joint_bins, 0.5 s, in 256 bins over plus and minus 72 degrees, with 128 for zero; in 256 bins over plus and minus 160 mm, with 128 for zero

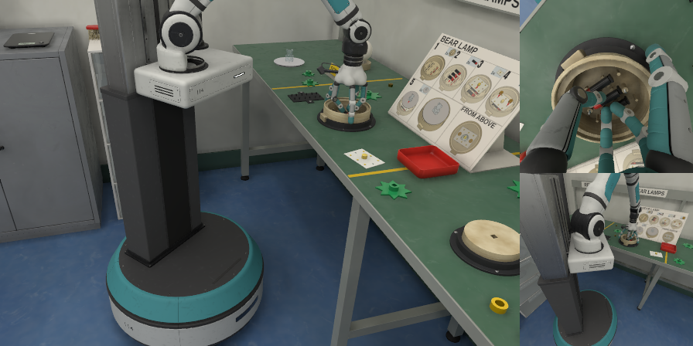R joints -42 33 106 0 41 -9, 447 348 840, 0 0 -100, 63 77 0, 13, tips 0 -15 145, 89 -29 145, 8 12 144, -8 11 145, -90 -29 145. Torso joints 631. Base. Camera 971 -932 1387, -48 71 -51, 82 57 2

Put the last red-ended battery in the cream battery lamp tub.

128 128 128 128 128 128 30 128 126 130 146 122 116 129 129 129 127 130 128 111 122 117 128 128 128 128
